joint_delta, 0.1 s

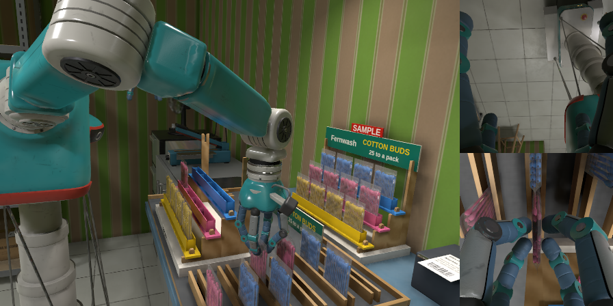R joints 87 96 -103 106 -80 66 73, 391 -494 93, 0 -1 -100, -64 77 -1, 16, tips 0 -14 123, 15 0 123, 0 16 123, -15 0 123. L joints 97 80 -58 122 -59 103 18, 332 269 321, 0 0 -100, 62 -78 0, 126, tips 0 73 123, 73 0 123, 0 -73 123, -73 0 123. Torso joints 440. Base. Camera 108 -936 372, 43 88 -21, 90 -43 3

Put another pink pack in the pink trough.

R497499499499500497500492t500504500i495500500m500495500r506500500 B500500500
